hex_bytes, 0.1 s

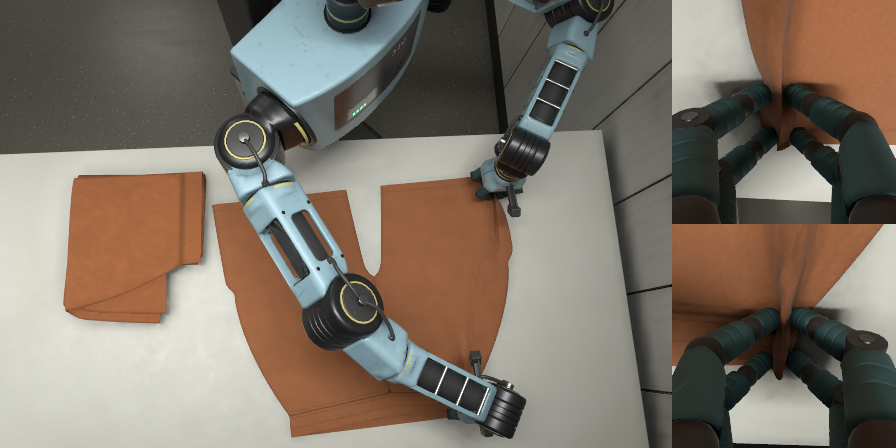R 252 1171 -88, 0 100 0, 99 0 12, 5, tips 18 -10 132, 19 12 133, -19 8 131, -19 -17 131. L 320 1171 337, 0 100 0, -99 0 -12, 7, tips 19 7 132, 19 -16 131, -19 -12 132, -19 12 132. Base. Camera 1188, 0 98 22, 100 0 0

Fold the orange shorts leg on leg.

800800800800800800FFF8008008008008398048007F1801800800800800800800800800800F408008008008008008008008008008007EE7FD800800800
